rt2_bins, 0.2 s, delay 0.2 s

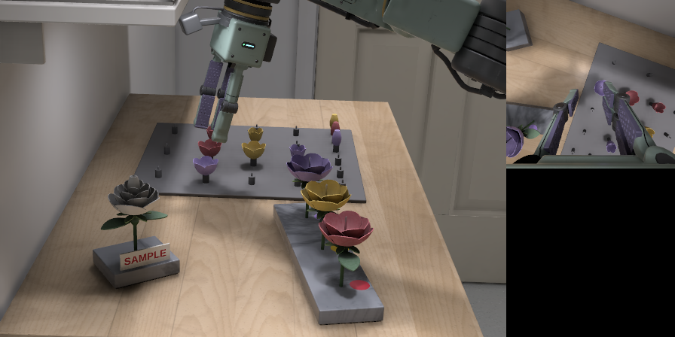R 758 37 954, 24 8 -97, 30 -95 -1, 41. Base. Camera 702 1134 1327, 0 -93 -37, -100 -1 3

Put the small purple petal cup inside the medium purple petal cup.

0 129 125 121 128 128 128 167 128 128 128
